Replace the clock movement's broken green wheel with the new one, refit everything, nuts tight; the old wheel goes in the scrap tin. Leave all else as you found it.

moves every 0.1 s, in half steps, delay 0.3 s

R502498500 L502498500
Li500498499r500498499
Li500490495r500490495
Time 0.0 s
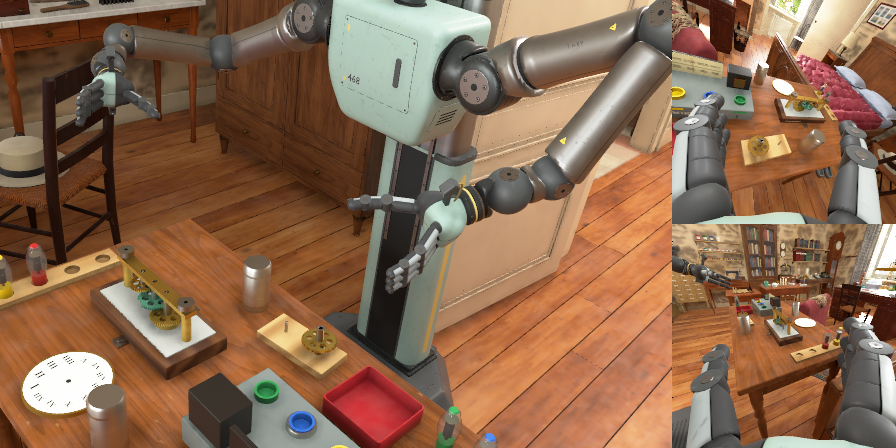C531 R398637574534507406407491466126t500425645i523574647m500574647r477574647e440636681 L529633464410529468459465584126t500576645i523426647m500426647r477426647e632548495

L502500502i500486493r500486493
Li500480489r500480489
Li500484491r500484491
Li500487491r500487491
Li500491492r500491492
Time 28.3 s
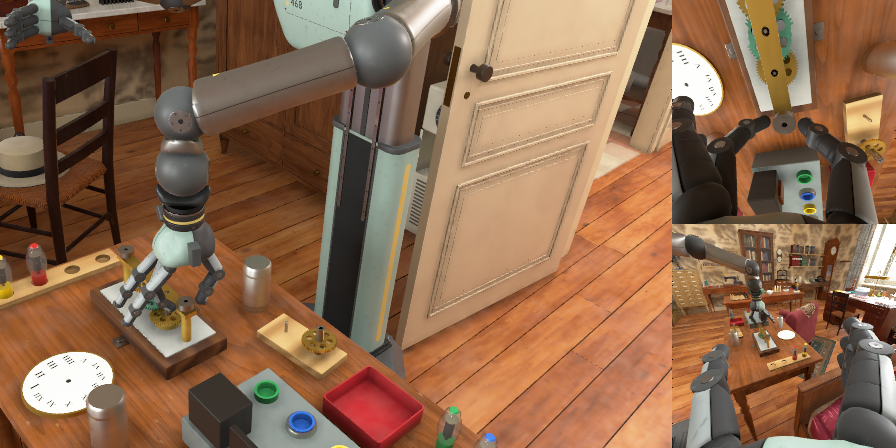C531 R364603582534507406406491466126t500425645i523574647m500574647r477574647e407601690 L456662455500600500592500540031t500526645i523402632m500477647r477402633e521563477

L504498501500612500500
L504500501500612500500
L502498498500608502500
L502500500500610502500e493500503
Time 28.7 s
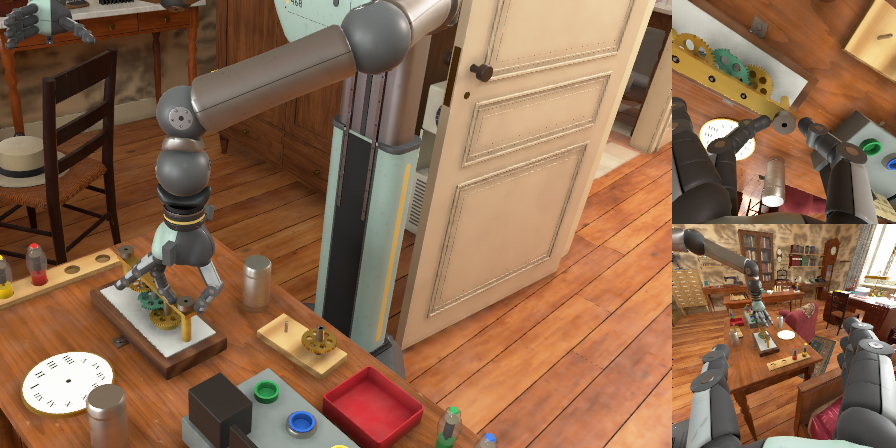C531 R364603582534507406406491466126t500425645i523574647m500574647r477574647e407601690 L456662455500600500592500460031t500526645i523398629m500477647r477398629e520558478

L504498501500610500500
L504498501500610500500e491500503
L502498500500612502500e498506500
L504500501500612502500
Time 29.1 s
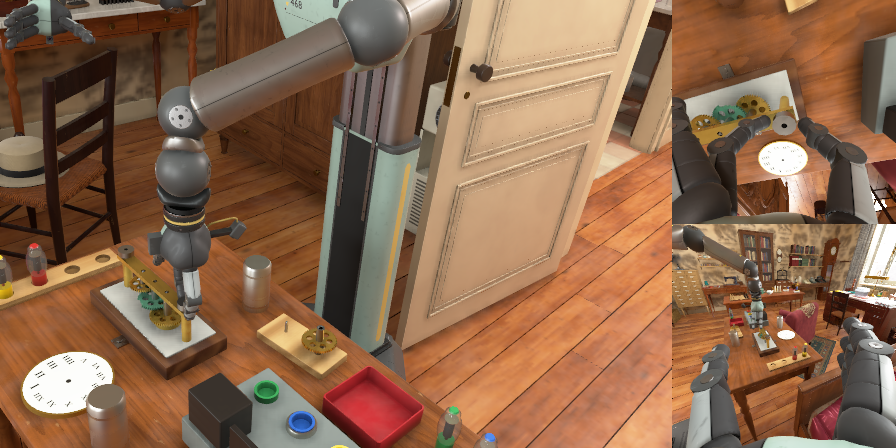C531 R364603582534507406406491466126t500425645i523574647m500574647r477574647e407601690 L456662455500600500533500406031t500526645i523398629m500477647r477398629e519555478

L504498501500612500500e491500503
L502498500500610500500e491510503
L502500500500610502500
L502500498500612502500e496500499
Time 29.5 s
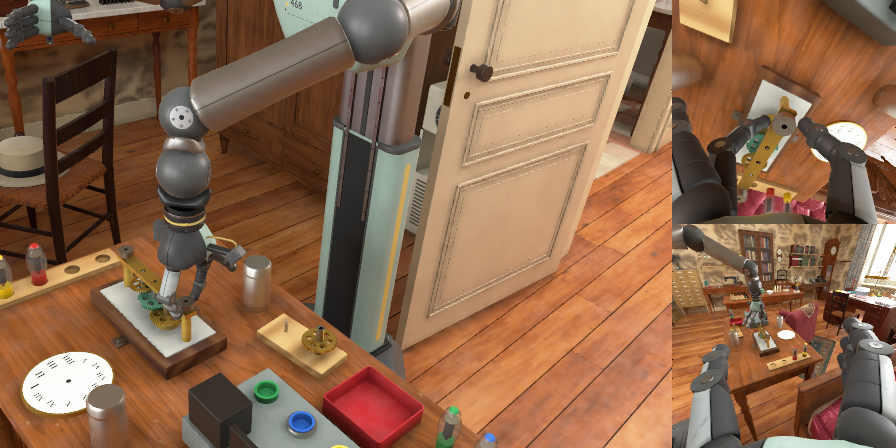C531 R364603582534507406406491466126t500425645i523574647m500574647r477574647e407602690 L456662455500600500453500412031t500526645i523398629m500477647r477398629e519555478

L504498499498610502500e498508502
L504498501500610502500e498510502
L502498500500610500500
L502498500500612500500e492500501
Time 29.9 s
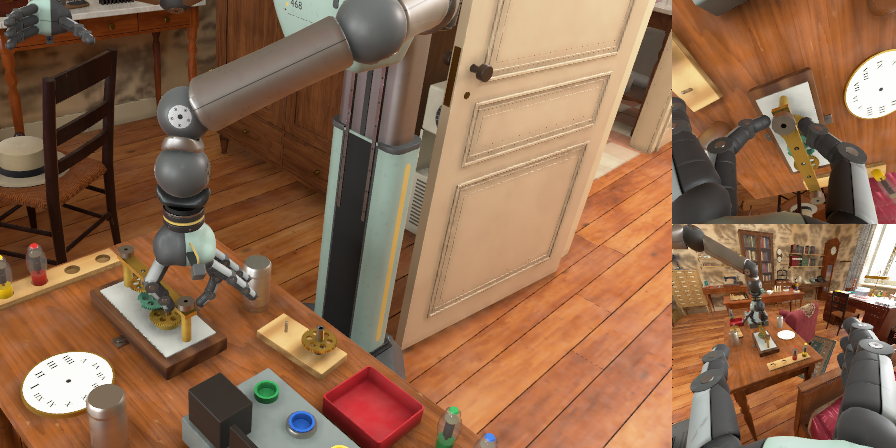C531 R364603582534507406406491466126t500425645i523574647m500574647r477574647e407602690 L456662455500600500401500485031t500526645i523398629m500477647r477398629e519555479

L502498500500612502500
L506500501500610502500
L504498501500604502500t500498500m500502500
L504500503500568500500t500494500m500505500
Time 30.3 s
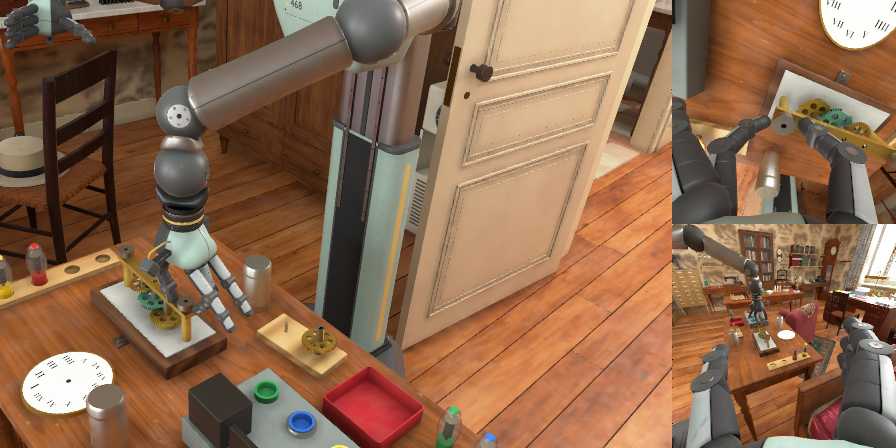C531 R364603582534507406406491466126t500425645i523574647m500574647r477574647e407602690 L456662455500600500416500554031t500526645i523398629m500477647r477398629e518555479

L502498500500532500500
L504500501500510500500t500498500m500502500
L504498499500500500500t500495498i500502502m500509497r500502502
L504498499500492500500t500488495i500505504m500519492r500505504
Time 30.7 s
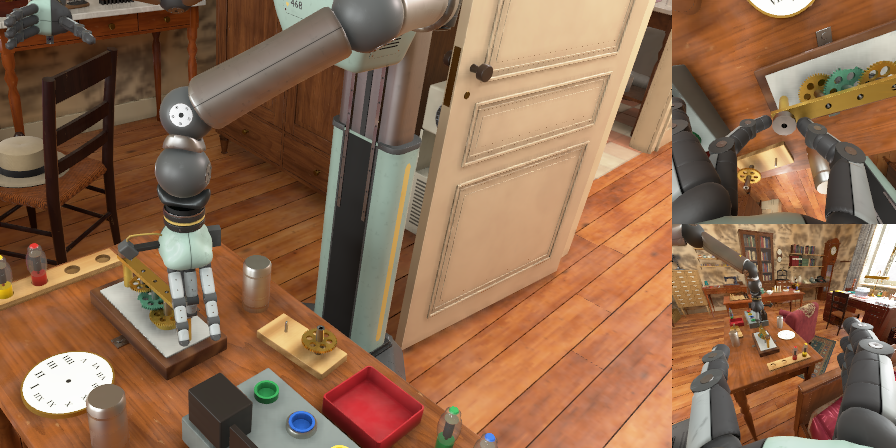C531 R364603582534507406406491466126t500425645i523574647m500574647r477574647e407602690 L456662455500600500464500593027t500523645i523398629m500479647r477398629e517551480

L502500500500480500500t500482493i500506505m500527488r500506505
L502498500500444500500t500483493i500506505m500525489r500506505
L502498500500410500500t500482493i500506505m500525489r500506505
L502498500500396500500i500507505r500506505
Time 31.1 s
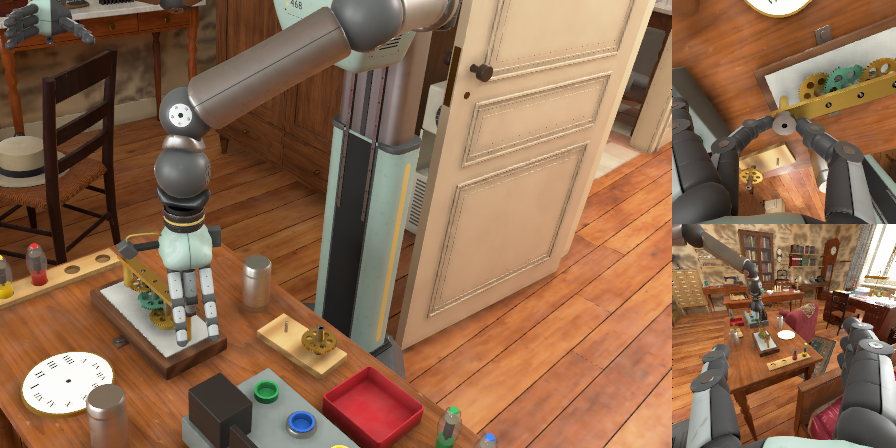C531 R364603582534507406406491466126t500425645i523574647m500574647r477574647e407602690 L456662455500600500462500593022t500521645i523400631m500482646r477400632e516551480

L502496500500392500500i500507505r500507505
L502496498500390500500i500507504
L502498498500392500500i500507504
L502498498500392500500i500507504r500503502
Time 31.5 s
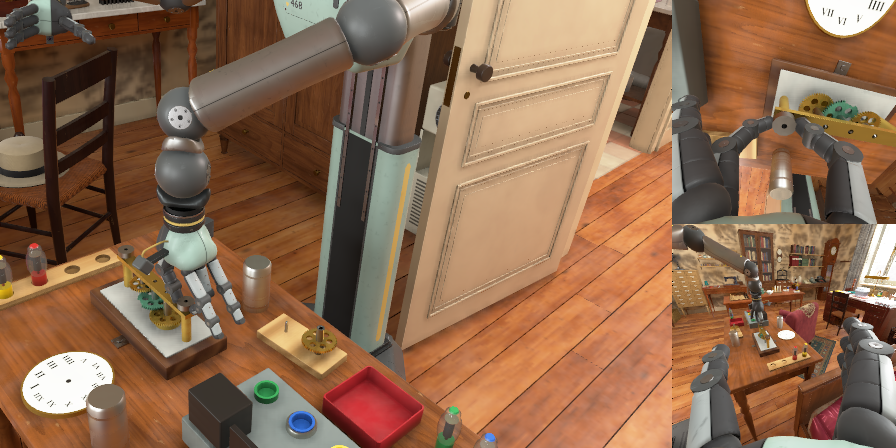C531 R364603582534507406406491466126t500425645i523574647m500574647r477574647e407602690 L456662455500600500413500550021t500521644i523408637m500482646r477407637e518555479

L502496498500390500500i500507504r500503502
L502496498500390500500i500507503
L502498498500390500500
L502496498500390500500e496508501
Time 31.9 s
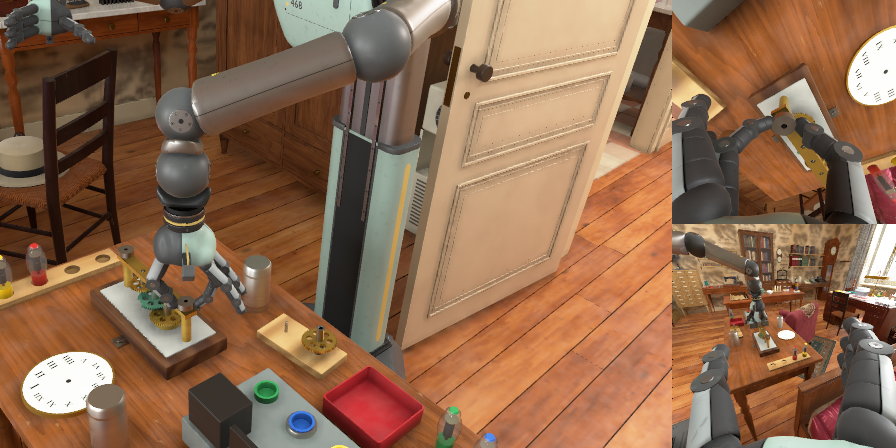C531 R364603582534507406406491466126t500425645i523574647m500574647r477574647e407602690 L456662455500600500404500472021t500520644i523415642m500482646r477412640e521561478

L504496499500390500500
L502496498500392498500e489496504
Re496498497 L504498499500392500500
L504496501500390500500e496498501
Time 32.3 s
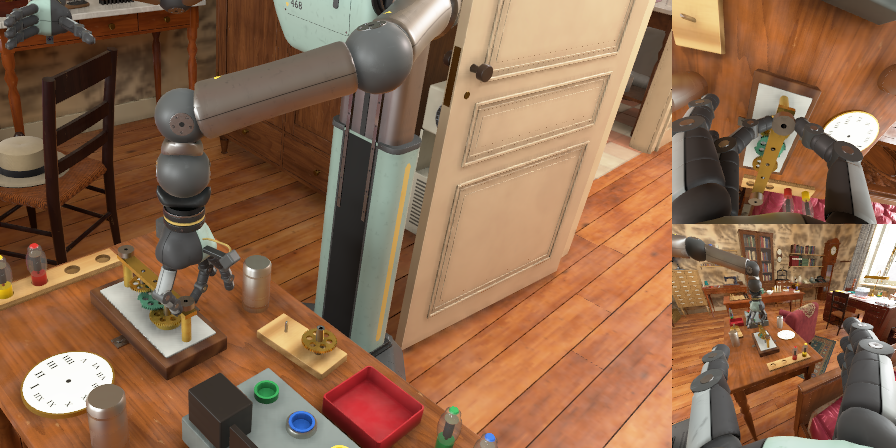C531 R364603582534507406406491466126t500425645i523574647m500574647r477574647e407602690 L456662455500600500455500410021t500520644i523422644m500481646r477414642e522565477

L504498501500392500500e495500503
L504498501500390500500e492502501
L504496501500394500500e492496501
L504496501500392500500
